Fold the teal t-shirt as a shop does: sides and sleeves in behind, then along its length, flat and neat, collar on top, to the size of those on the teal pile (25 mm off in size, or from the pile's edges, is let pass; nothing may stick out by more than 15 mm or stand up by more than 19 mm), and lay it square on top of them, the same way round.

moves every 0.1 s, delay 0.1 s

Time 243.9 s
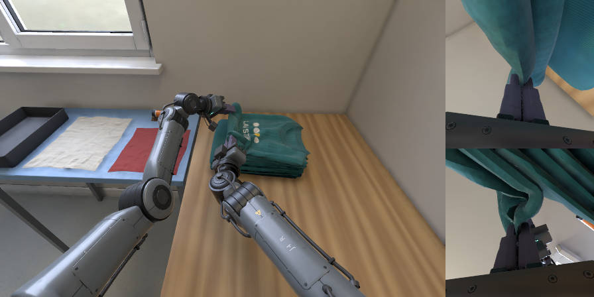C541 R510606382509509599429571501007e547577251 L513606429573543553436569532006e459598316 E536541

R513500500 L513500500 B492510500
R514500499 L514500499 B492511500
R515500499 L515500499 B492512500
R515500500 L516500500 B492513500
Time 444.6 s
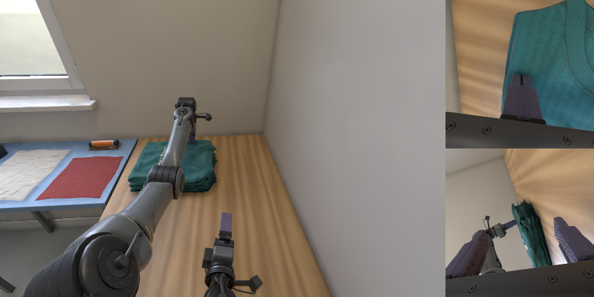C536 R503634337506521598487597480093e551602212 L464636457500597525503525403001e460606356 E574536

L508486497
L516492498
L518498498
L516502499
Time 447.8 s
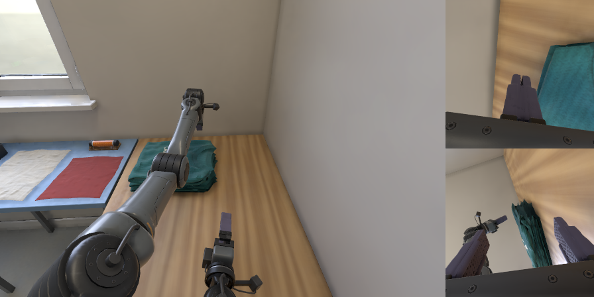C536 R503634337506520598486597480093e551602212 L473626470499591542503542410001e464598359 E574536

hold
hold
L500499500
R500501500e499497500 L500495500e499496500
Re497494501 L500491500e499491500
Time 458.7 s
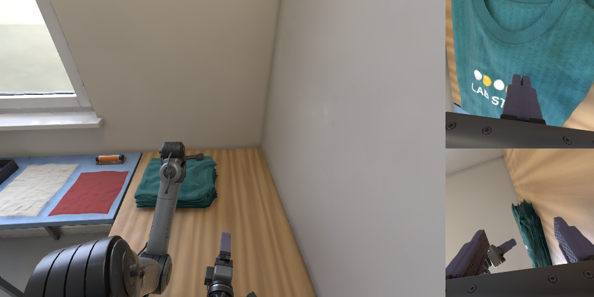C536 R503659337506521598486597480093e543612214 L458653414498590544503544410001e453652314 E574536

R507500498 L510500500 B498501505
R509500498500501500500 L513500500500501500500 B497501507
R512500496500502500500 L517500499500502500500 B496502509
R515500495500503500500 L520500499500503500500 B495502511
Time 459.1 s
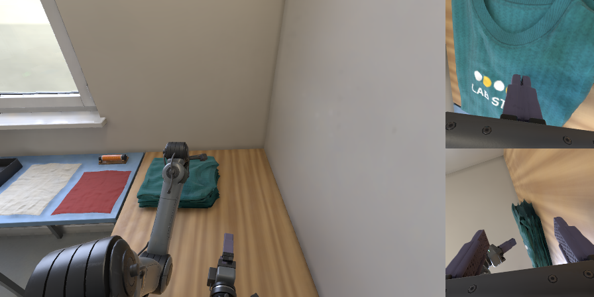C536 R506659336507521598486597481093e545612213 L463653413499590544502544410001e453652314 E574536

R516500496500503500500 L523499499500503500500 B494503513
R519500494500503500500 L527500498500503500500 B494503515
R521500493500503500500 L530500498500503500500 B493503516
R523500492500503500500 L533500497500503500500 B493503518
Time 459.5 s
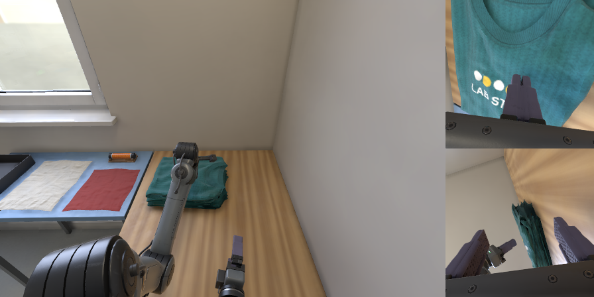C536 R514659334512520597485597481093e548612209 L474653413500590544497544410001e454652315 E574536

R524501491500504500500e510495491 L535500496500504500500 B492504519
R525500491500504500500 L536500496500505499500 B491504520
R526500490500504500500 L538499495500504499500 B491504521
R527500488500504500500 L540500493500504500500 B491504522
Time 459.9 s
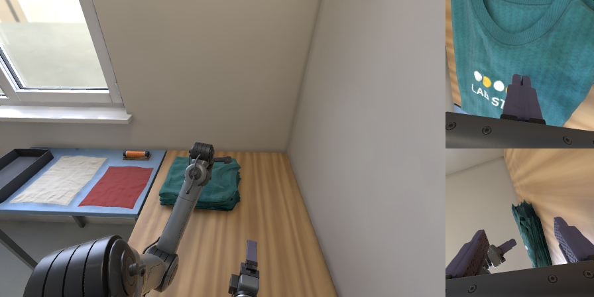C536 R525659330517521596484597482093e552610205 L490653411504590544492544411001e457651317 E574536

R529500488500505500500 L541501493500505500500 B491504523
R529500488500505500500 L541500493500505500500 B490504523
R528500487500505500500e510495488 L542499491500505500500 B490505523
R528500486500505500500e510494488 L542500490500505500500 B490505524
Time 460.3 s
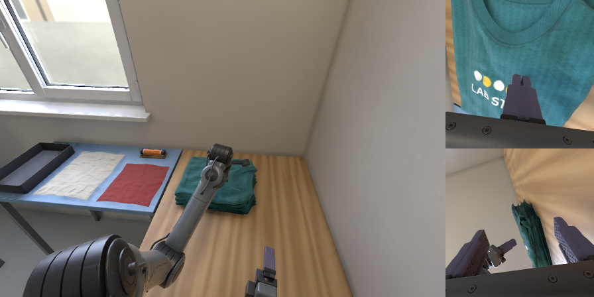C536 R538659324524521595483597483093e557609200 L508653408506590544486544411001e461649320 E574536

R528500486500504500500e509497487 L541500490500505499500 B490504524
R527500485500504500500e509496486 L541500489500504499500 B490504523
R526500484500505500500 L540500488500504500500 B491504522
R526500485500505500500 L538500489500505500500 B491504522
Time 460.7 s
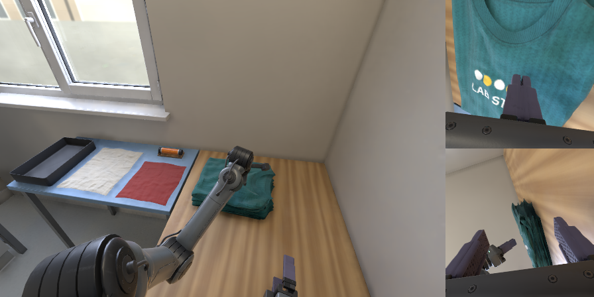C536 R550659318531521593482597484093e561607194 L526653403509590543480544412001e467647322 E574536

R524500486500504500500 L537499489500505500500 B491504521
R522500485500504500500 L535500488500504500500 B492504520
R521500486500504500500 L532500488500503499500 B492504519
R520500487500503500500e506495490 L530500489500504499500 B492504518
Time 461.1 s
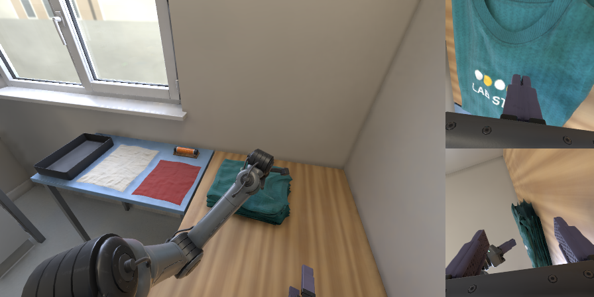C536 R560659311537521591481597486093e564607187 L542653398512590542474544414001e474645323 E574536

R518500488500503500500 L527500489500504500500 B493503516
R516500489500503500500 L524500490500503500500 B494503515
R514500490500502500500 L522500491500502500500 B495503513
R511500492500502500500 L519500493500502500500 B496502511
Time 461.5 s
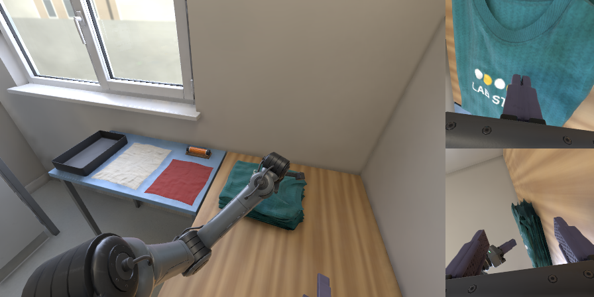C536 R567659307541521589480597486093e566605183 L553653394514590542470544415001e480643323 E574536

R510500493500502500500 L515500494500502500500 B496501509
R508500494 L512500494 B497501507
R505500495500501500500 L508500495 B498501505
R503500498 L504500499500501500500
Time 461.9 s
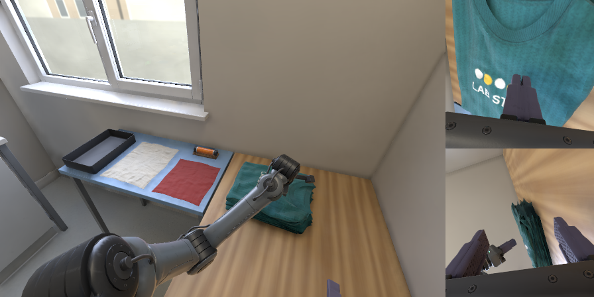C536 R572659303543521588480597487093e567605180 L560653391515590541468544416001e484642323 E574536

hold
L501500499
hold
L500500500
